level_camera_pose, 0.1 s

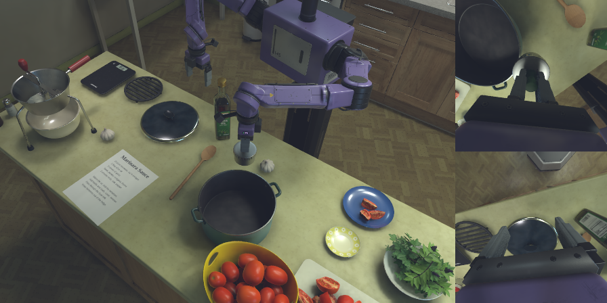R -116 954 1253, 0 100 0, 77 0 -64, 94. L 64 909 830, -1 100 0, 11 0 99, 23. Base. Camera 1116, 0 75 66, 100 -1 0
R471739563500600500577500436094 L516727458499600500511500599023 B500500500

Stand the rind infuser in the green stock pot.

R471738563 L516727458499600500511500599000 B504500502
